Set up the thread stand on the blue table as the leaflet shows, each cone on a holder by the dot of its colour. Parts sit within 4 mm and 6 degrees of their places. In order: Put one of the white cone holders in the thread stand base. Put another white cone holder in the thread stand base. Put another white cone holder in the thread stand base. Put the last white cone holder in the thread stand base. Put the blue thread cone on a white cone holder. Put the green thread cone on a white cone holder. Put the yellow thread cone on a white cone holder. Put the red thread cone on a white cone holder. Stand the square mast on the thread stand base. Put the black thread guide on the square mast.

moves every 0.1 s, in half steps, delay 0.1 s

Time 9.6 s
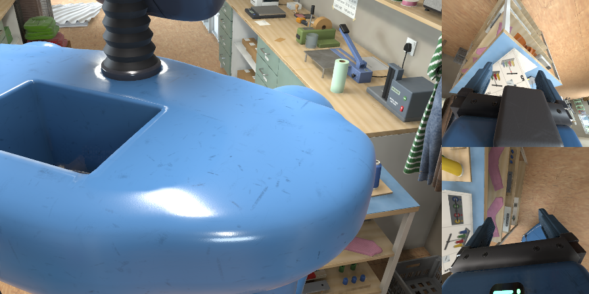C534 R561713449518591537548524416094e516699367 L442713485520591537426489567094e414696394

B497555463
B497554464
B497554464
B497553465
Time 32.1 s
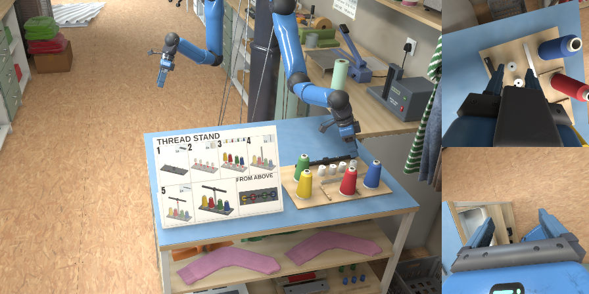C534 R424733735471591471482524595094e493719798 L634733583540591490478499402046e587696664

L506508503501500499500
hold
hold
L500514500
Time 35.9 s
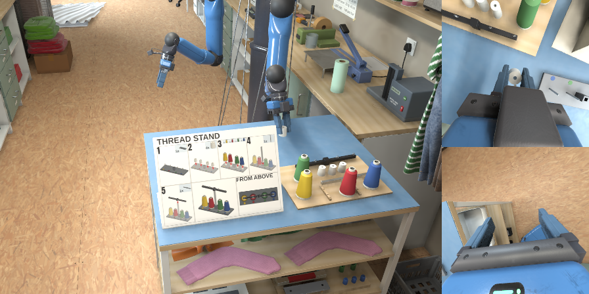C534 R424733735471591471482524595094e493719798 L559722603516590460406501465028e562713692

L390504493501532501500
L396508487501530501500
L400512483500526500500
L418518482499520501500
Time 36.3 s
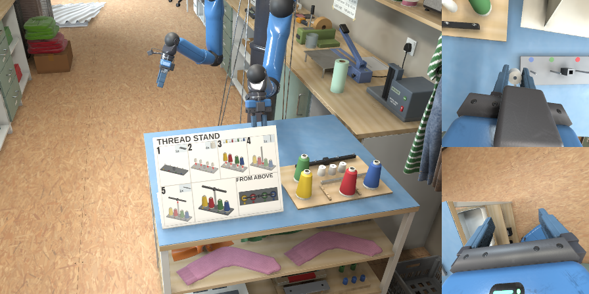C534 R423733735471591471482524595094e493719798 L535724601506591458401501488028e555712689

L447524485500512503500
L473522490501506501500
L493514496500504500500
hold
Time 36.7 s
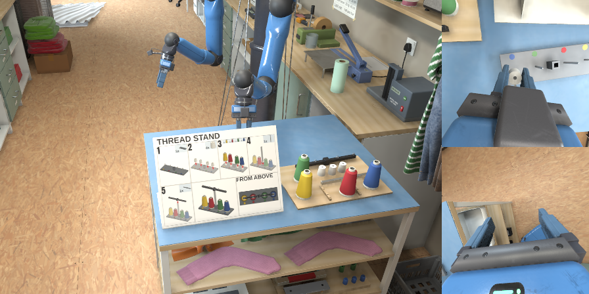C534 R423733735471591471482524595094e493719798 L524729598502591458400500497028e553711688

hold
hold
L500500500
hold
L500502500
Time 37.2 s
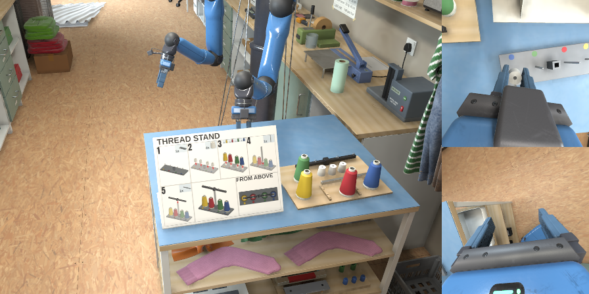C534 R423733735471591471482524595094e493719798 L524729598501591458400500497028e553711688

L499510499499498499500
L500516497500498497500
L501520499
L500526500
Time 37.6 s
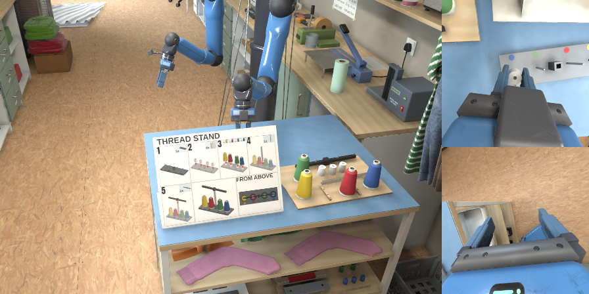C534 R423733735471591471482524595094e493719798 L524732598503591458400502496028e553711689

L500530500
L500532500
L500536500
L500536500
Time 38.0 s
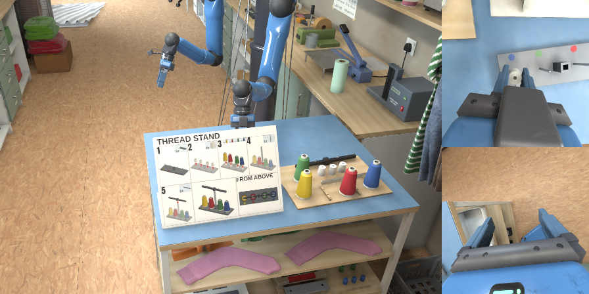C534 R424733735471591471482524595094e493719798 L524740598503591458400502496028e554712691

L500534500
L500526500
L501516501
L501510501
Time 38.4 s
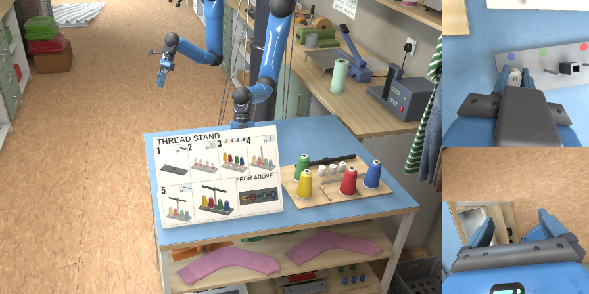C534 R423733735471591471482524595094e493719798 L524746598503591458400501496028e555713693

L500508500
L500504500
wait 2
L500504500500500500519
hold
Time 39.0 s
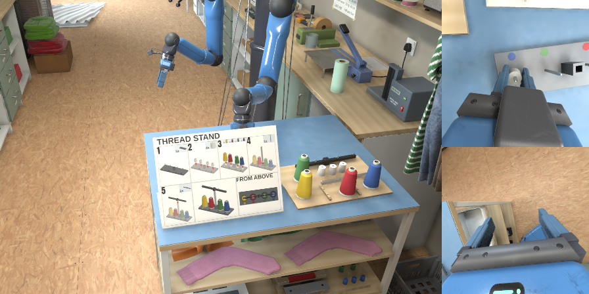C534 R424733735471591471482524595094e493719798 L524746598503590458400501496028e555713693

hold
hold
L500498500
hold
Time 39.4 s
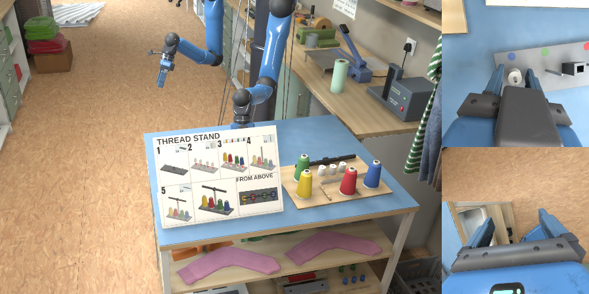C534 R423733735471591471482524595094e493719798 L524747598503591458400501496047e555713693

L500486500
L500464500
L506442500500502500500
L516424496500504500500
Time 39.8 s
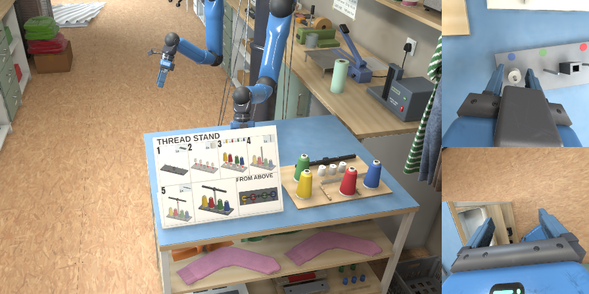C534 R423733735471591471482524595094e493719798 L524742598503590457400501496047e555713692

L537422492500506500500
L564438488500510500500
L582458484500514500500
L591472482500516500500
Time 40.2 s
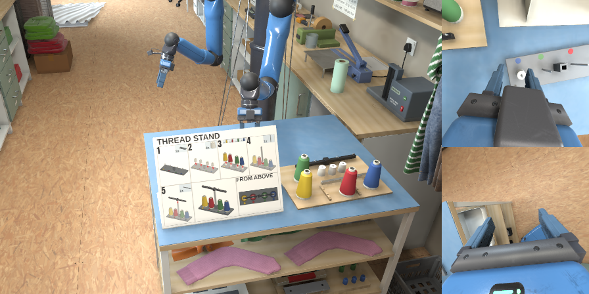C534 R423733735471591471482524595094e493719798 L535727596500590457400501503047e558711687

L594480482500518500500
L595484483500518500500
L595490483500518500500
L596492482500520500500
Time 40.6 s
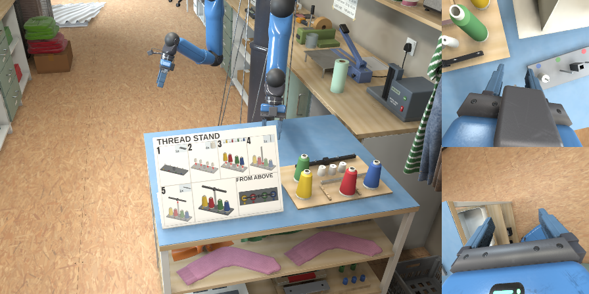C534 R424733735471591471482524595094e493719798 L556722591493590458401501517047e566711684

L596494482501520499500
L596496482501520499500
L595500483500520500500
L595502483500520500500
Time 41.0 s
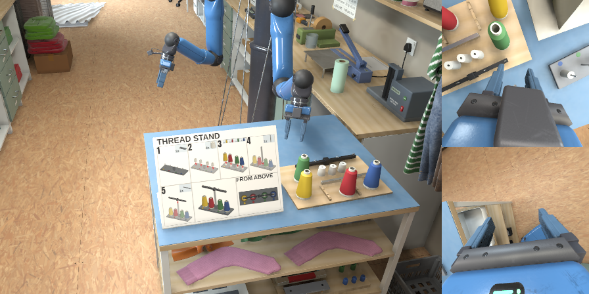C534 R424733735471591471482524595094e493719798 L577722587487591460405501532047e576708679

L595506483500520500500
L595508483500520500500
L595512483500518500500
L595516483499516499500
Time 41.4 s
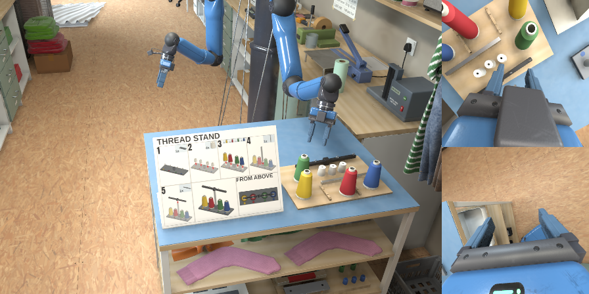C534 R423733735471591471482524595094e493719798 L598723583480591463412500547047e587702673

L591524485499514499500
L582534487500512500500
L562538490500510500500
L535538494
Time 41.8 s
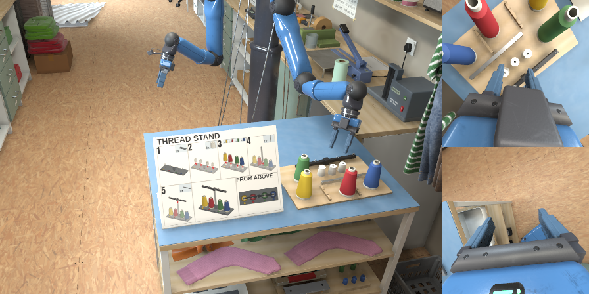C534 R424733735471591471482524595094e493719798 L618730579476590465417500556047e597696668

L514528497500502497500
L503514500
hold
L499500501500500500500
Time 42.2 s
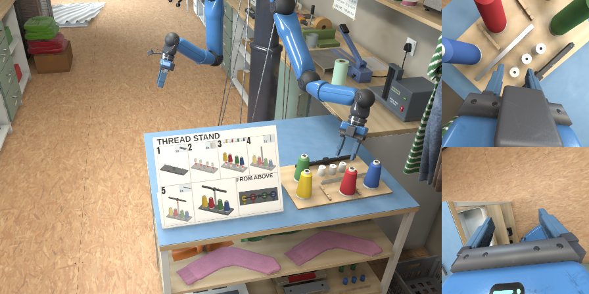C534 R423733735471591471482524595094e493719798 L621735579476591465419500558047e598695668

L500500500
hold
hold
hold
L497514500
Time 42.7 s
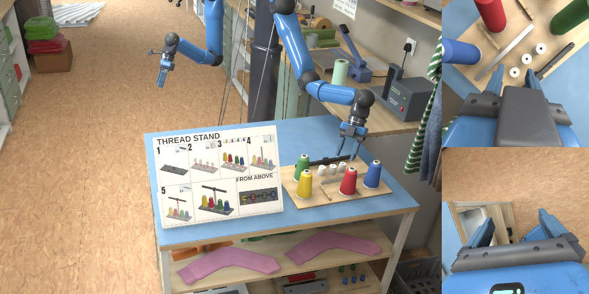C534 R424733735471591471482524595094e493719798 L621735579475591465419500558047e598695668

L497530500
L500542500
L500544500
L500538500
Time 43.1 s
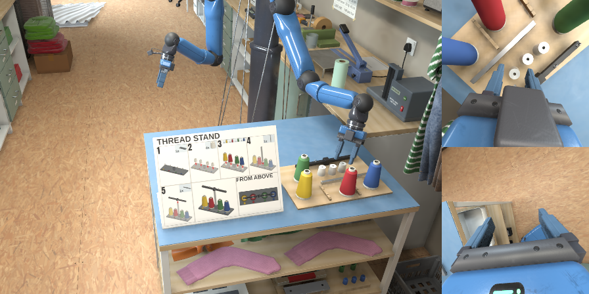C534 R423733735471591471482524595094e493719798 L620742578475591466419500558047e597696669

L500528500
L500514500
L500504500
hold
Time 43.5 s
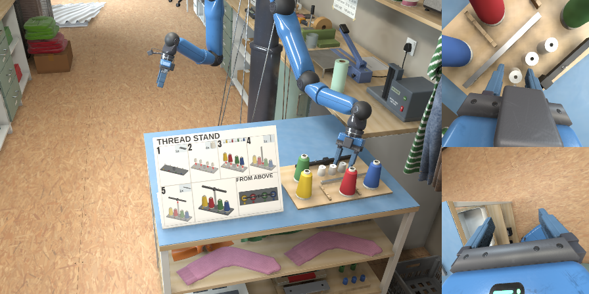C534 R424733735471591471482524595094e493719798 L620747578475591466419500558047e597696669

L500500500
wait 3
L500500500500500500460
L500500500500500500460
L500498500500500500460
hold
L500500500500500500462
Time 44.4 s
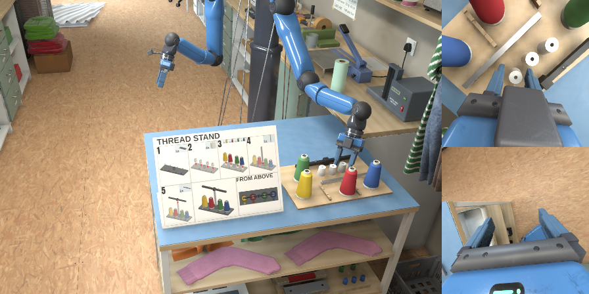C534 R424733735471591471482524595094e493719798 L620747578476591466419500558031e597696669

hold
L499488501
L497468503
L486448508
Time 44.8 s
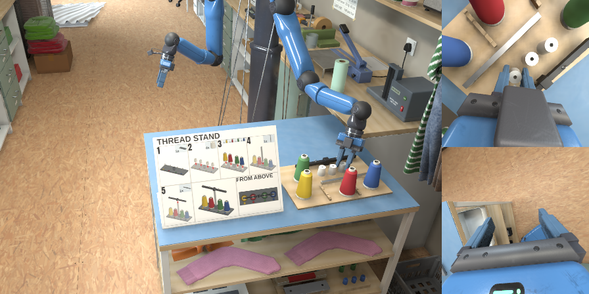C534 R424733735471591471482524595094e493719798 L620746578476591466419500558027e597696669

L464436521500502500500
L444438532
L426448536
L415460535501504501500
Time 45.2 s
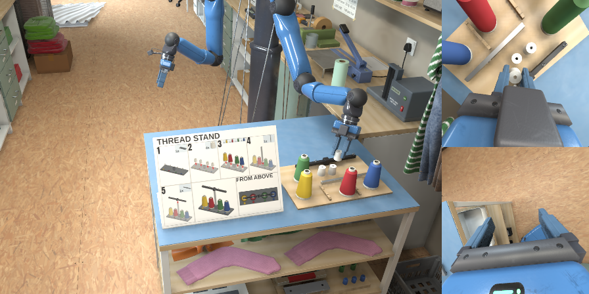C534 R424733735471591471482524595094e493719798 L611732584476591465419501559027e591702674

L409470532
L406478530500504503500
L403482527500504503500
L401484524501504501500
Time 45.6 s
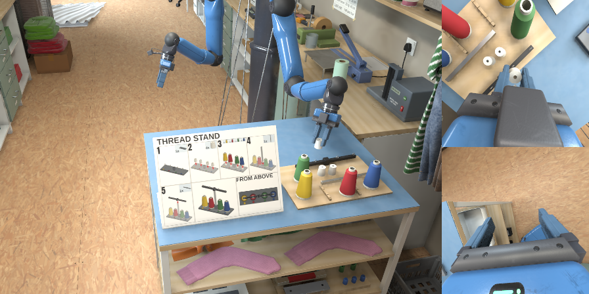C534 R424733735471591471482524595094e493719798 L591726591475590466420501561027e582708680

L401486521500504500500
L401488518500506500500
L399490514
L399492511501504501500
